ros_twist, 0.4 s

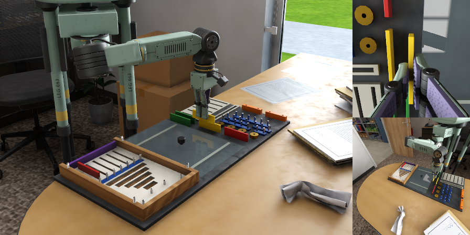R 471 347 88, 0 -1 -100, 62 -78 1, 5. Base. Camera 1732 -3 668, -89 18 -42, 21 98 -1

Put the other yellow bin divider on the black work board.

twist: {linear: {x: -0.007, y: 0.013, z: -0.100}, angular: {x: 0.00, y: 0.00, z: 0.00}}
gripper: {position: 0.000}
cmd_vel: {linear: {x: 0.000, y: 0.000}, angular: {z: 0.000}}
